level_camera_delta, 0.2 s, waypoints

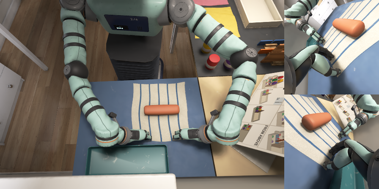R -41 699 102, 1 100 0, 100 -1 1, 33, tips 13 18 104, 17 63 105, 3 65 104. L 149 699 104, -1 100 0, 100 1 1, 40, tips 13 -13 104, 18 -65 105, 4 -65 105. Base. Camera 1471, -4 92 40, 100 4 0

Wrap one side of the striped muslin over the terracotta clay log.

R500503501500500500488t500503499i500497500m500497500 L500502500t500500500i500500500m500500500 B500500500
